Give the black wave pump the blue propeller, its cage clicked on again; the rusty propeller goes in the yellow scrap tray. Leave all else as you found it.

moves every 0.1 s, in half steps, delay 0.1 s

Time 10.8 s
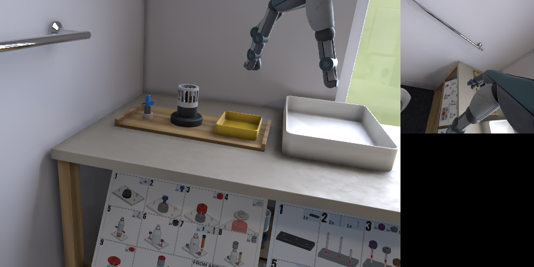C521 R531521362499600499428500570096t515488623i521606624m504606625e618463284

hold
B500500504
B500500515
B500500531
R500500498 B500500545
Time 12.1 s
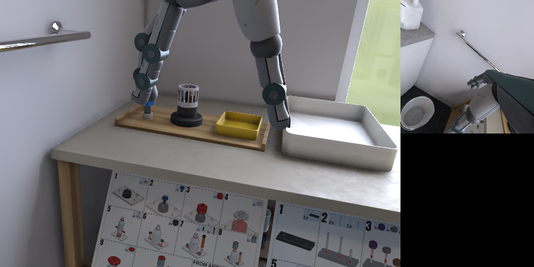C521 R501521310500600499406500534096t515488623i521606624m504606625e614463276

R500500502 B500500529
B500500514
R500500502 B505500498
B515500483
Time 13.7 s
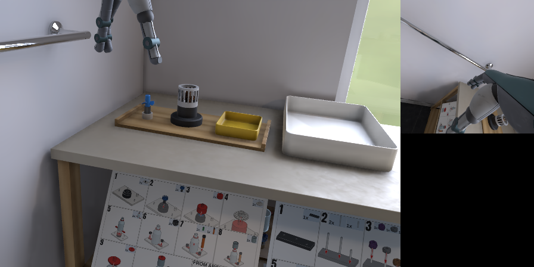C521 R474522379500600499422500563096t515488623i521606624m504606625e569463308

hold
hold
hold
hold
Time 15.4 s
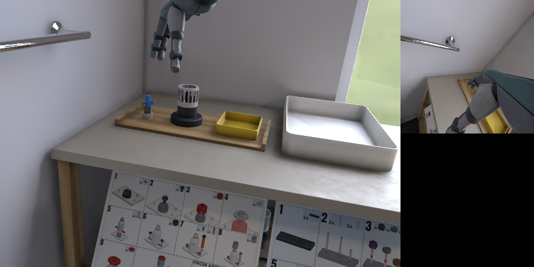C521 R487531418478598496467496594096t515488623i521606624m504606625e561465322

R539524599497532514500
R539524601499532514500
R539524601499532516500
R539524601499532516500
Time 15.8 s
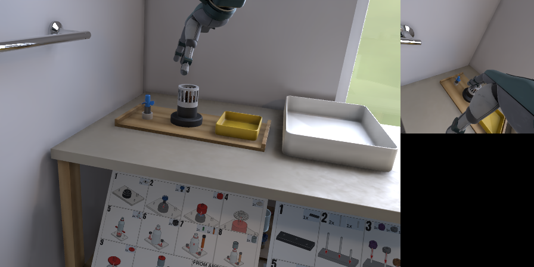C521 R495536440467594501491497600096t515488623i521606624m504606625e558469334

R539524601499530516500
R539524601501528516500
R539524599501528516500
R537522596499526516500
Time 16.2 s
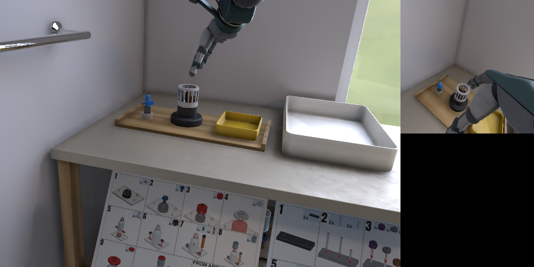C521 R502541462457590508514498599096t515488623i521606624m504606625e556477348

R534522588501524516500
R527516568501518512500
R519510547501512508500
R512506525
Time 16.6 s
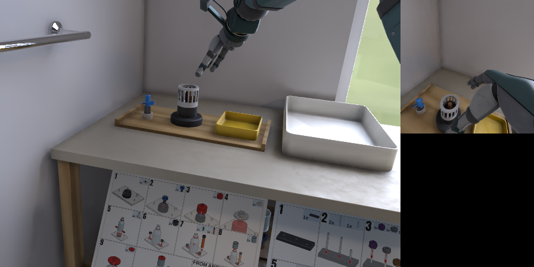C521 R507545477451586514528501596096t515488623i521606624m504606625e555484359

R505502508502502502500
hold
hold
R488512503500498500500t500505501i500495501m500494500
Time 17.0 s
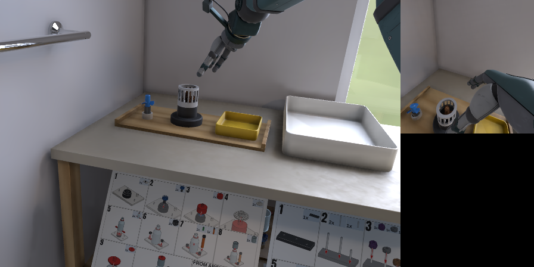C521 R508545478450585515529500596096t515488623i521606624m504606625e555485359

R476526506500496500500t500512501i500488501m500488500
R462540507500494500500t500508501i500488501m500488500
R459550509500494500500t500506500i500495500m500495500
R466550506500496500500t500501500
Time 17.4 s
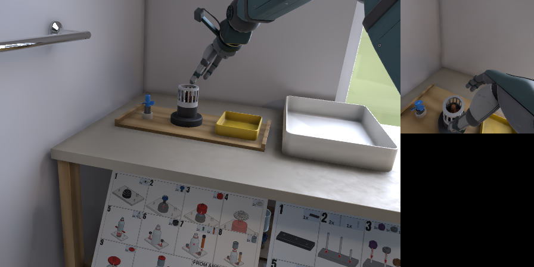C521 R501553479450586513525500597082t515498624i521594626m504595625e552489363

R478544504t500508501i500496500m500498500
R486534503500498500500t500503500i500498500m500497500
R492528503t500508501i500496501
R496516500t500498500i500501500m500499500
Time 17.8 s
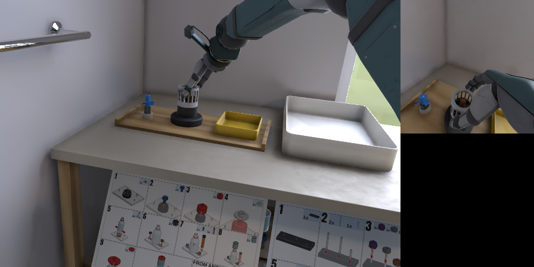C521 R497561480450586512524500597074t515503625i521592626m504593625e550493366

Rt500498500
R500500500t500497499
hold
Rt500503500i500495500m500494500
Rt500512500i500489500m500488500
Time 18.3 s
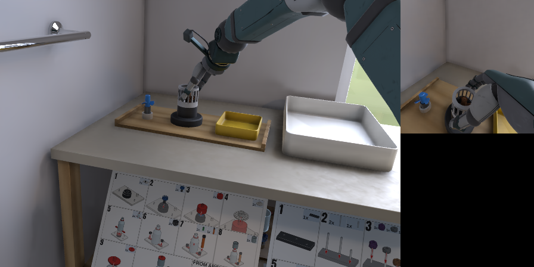C521 R497562480450586512524500597076t515502624i521592626m504593625e550493366

Rt500512500i500489500m500488500
Rt500511500i500489500m500488500
Rt500510500i500488500m500488500
Rt500498500i500492500m500492500
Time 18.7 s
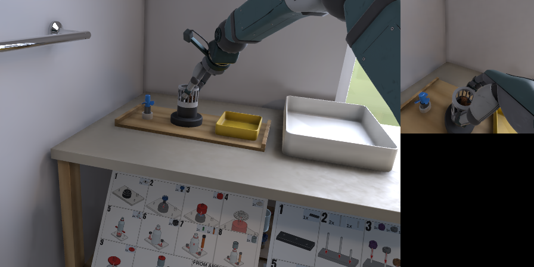C521 R497562480450586512524500597052t515512625i521580626m504579626e550493366

Rt500506499i500498499m500499499
Rt501515498i499495498m500498498
Rt502522497i499491498m500496498
R500494500t502519497m500494498
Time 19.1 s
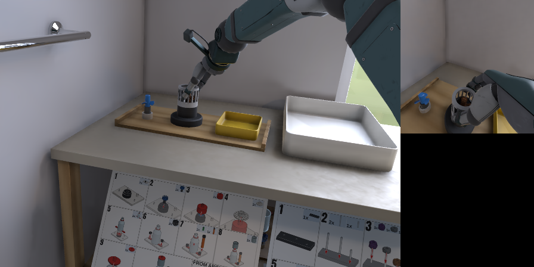C521 R497562480450586512524500597050t515513624i521578625m504579625e550493366

R502486500t502520497i499487498m500490498
R502478500
R502472500
R500464500t501520497i500487498
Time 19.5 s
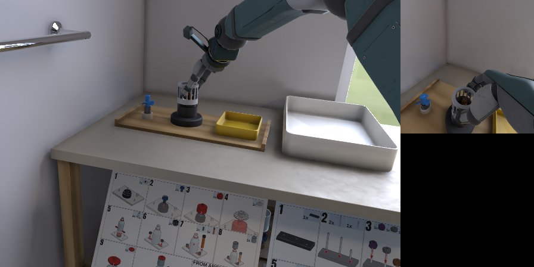C521 R497559480450586512524500597046t516515624i520577625m504577625e550492365

R500454500
R502456500
R500468500
R500482500
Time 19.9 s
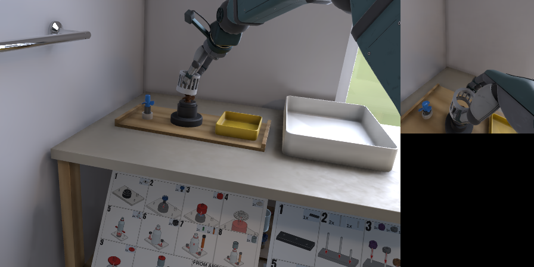C521 R497550480450586512524500597046t516515624i520576625m504577625e551491364

hold
hold
hold
R500482500
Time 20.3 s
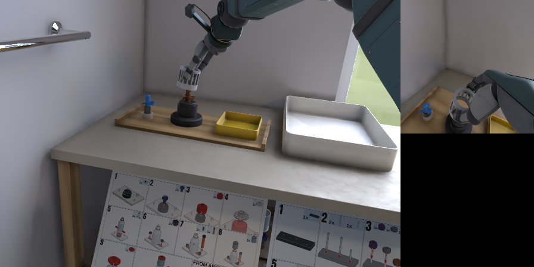C521 R497548480450586512524500597046t516515624i520576625m504577625e551490364

R502468494t500520496i501489498
R512486471502494494500
R522518446499490488500
R529542432499488486500
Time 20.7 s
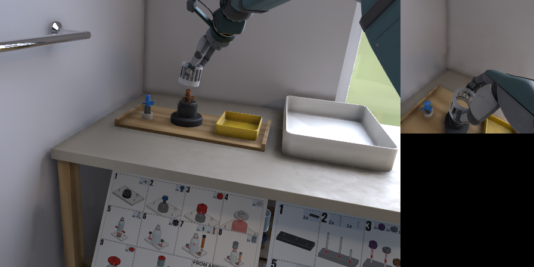C521 R500547474453588510520499598046t515515624i521576625m504577625e553485359

R529558430499486484500
R524572440497488486500
R517580457497492490500
R508578477
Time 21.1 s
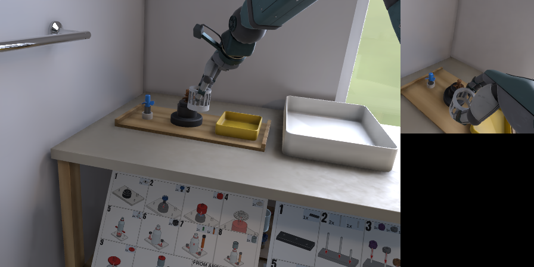C521 R505562461461592506511498599046t515515624i521576625m504577625e555480353

R501566492500498498500
R500548498
R500528500
R500512500
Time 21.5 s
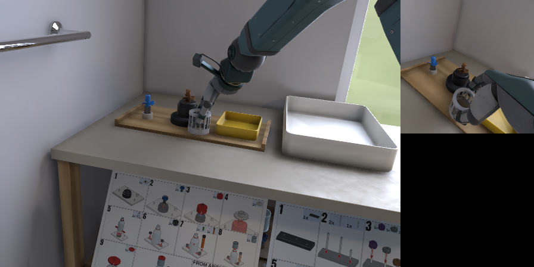C521 R506573460462592506510498599046t515515624i521576625m504577625e553483356

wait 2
Rt500515498i500492499m500494499
Rt500505500i500497500m500498500
Rt500499500i500501500m500501500
Rt500497500i500503500m500503500
Rt500496500i500505500m500505500
Rt500489500i500513500m500513500
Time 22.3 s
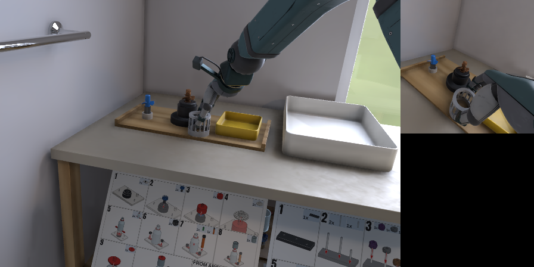C521 R506573460462592505510498599051t515512624i521578625m504579625e553483356

Ri500513500m500510500
Rt500494500i500508500
Rt500499500i500501500m500501500
Ri500499500
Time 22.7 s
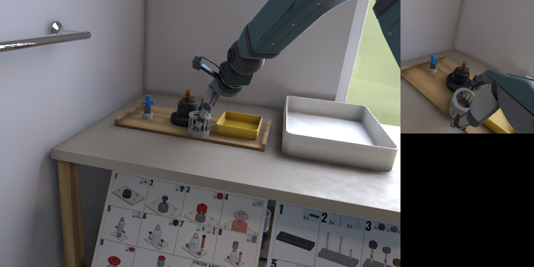C521 R506573460462592505510498599071t515503625i521590625m504589625e553483356

R502498500
R502486500
R500468502
R498446504
R499432512500504502500
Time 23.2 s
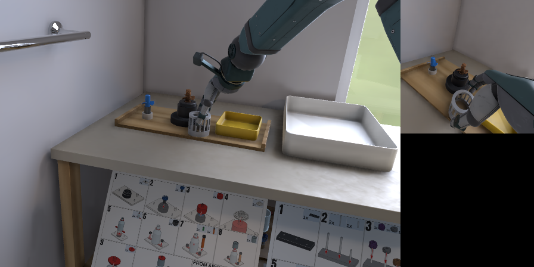C521 R506568460462592505510498599071t515504625i521589625m504589625e554481354

R498430534501510508500
R498440554501516514500
R496452562501516516500
R496458558503516514500
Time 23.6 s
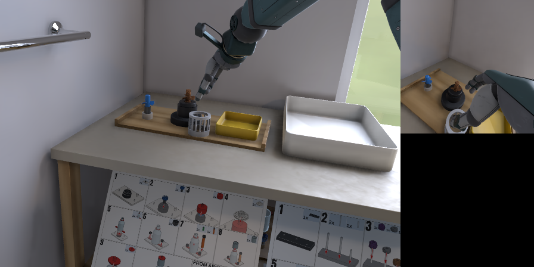C521 R505554469456589509519499598071t515504625i521589625m504589625e554483357

R497470546503512512500
R498480532503508508500
R501490516500504504500
hold
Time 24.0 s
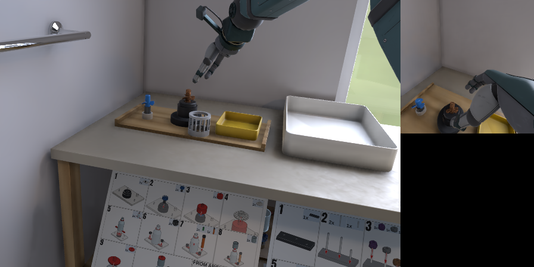C521 R504548478450586514527500596071t515504625i521589625m504589625e554486360

hold
R500500500
R498502500t500505500i500494500m500494500
R490512503t500511500i500488500m500488500
R480526505500498500500t500511500i500488500m500488500
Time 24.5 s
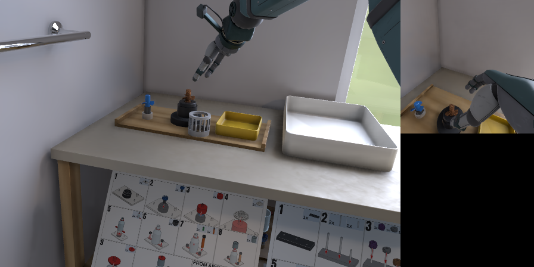C521 R504548478450585514527500596066t515506625i521587625m504586625e553487361

R472540508500496500500t500510500i500488500m500488500
R470548506500496500500t500510500i500488500m500488500
R478544504t500510500i500495500m500495500
R488532503502498500500t500509500i500495500m500495500
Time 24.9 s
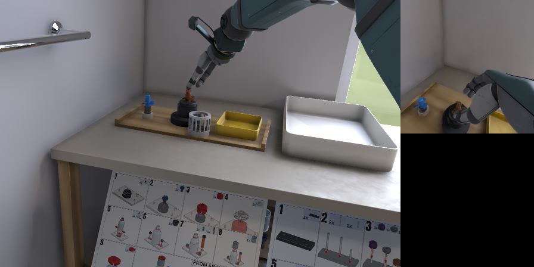C521 R498557480450585512524500597037t515519625i521571625m504571626e550492365

R496518502t500503499i500496499m500497499
R498506500500500500500t500503500i500498500m500498500
Rt500506498i500496499m500498499
Rt500499500i500501500m500501500
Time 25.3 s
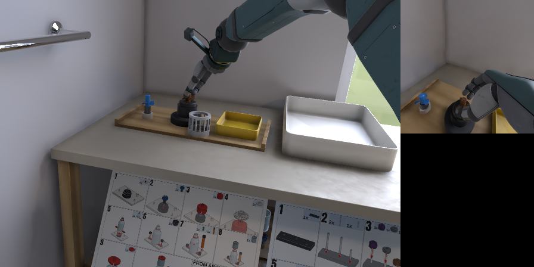C521 R497561480450585513524500597028t515525624i521568625m504568625e550493365

Rt500504499i500497499m500498499
Rt500502501i500497501m500496501
Ri500497501
Rt500502501i500498501m500496501
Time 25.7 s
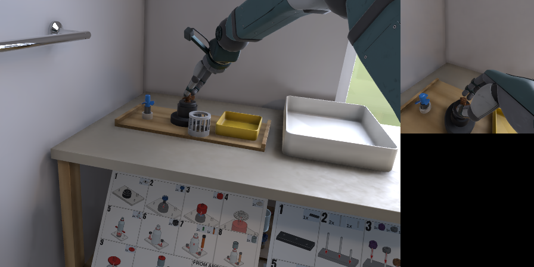C521 R497561480449585513524500597021t515529624i521564625m504565626e550493365

Rt500504500i500495500m500494500
Rt500505500i500494500m500494500
Rt500505500i500494500m500494500
Rt500505500i500494500m500494500
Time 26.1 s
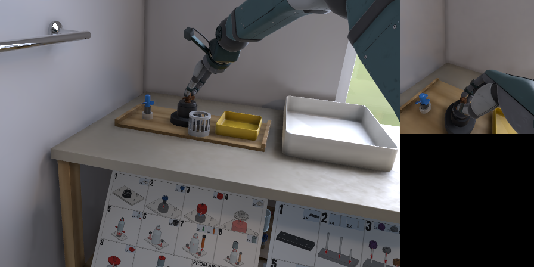C521 R497561480449585513524500597011t515533625i521559626m504558626e550493365

Rt499500500i500499500m500494500
Rt500502499i500497499m500498499
Rt500507498i500495498
Rt501510497i499494498m500499498
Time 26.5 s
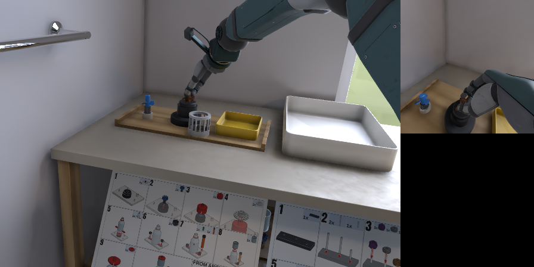C521 R497561480450585513524500597009t515533625i521557626m504556626e550493365

Rt500508498i499496499
hold
R500498500i500495498
R502488500
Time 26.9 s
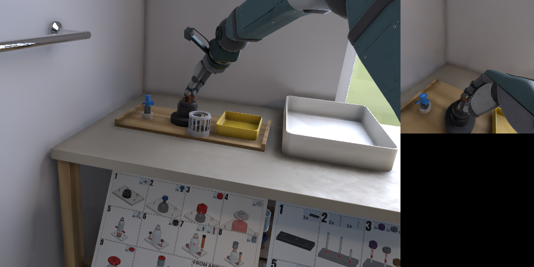C521 R497561480450585513524500597008t515534624i521558626m504556625e550492365

R502474500t501507498
R500462500
R500460500
R500464500
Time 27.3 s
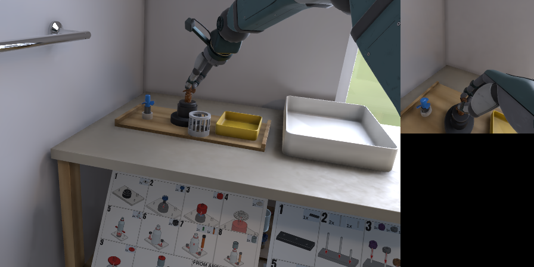C521 R497554480450585513524500597008t515534624i521557625m504556625e551491364

R500472500
R500484500m500497499
Rt501508498
hold
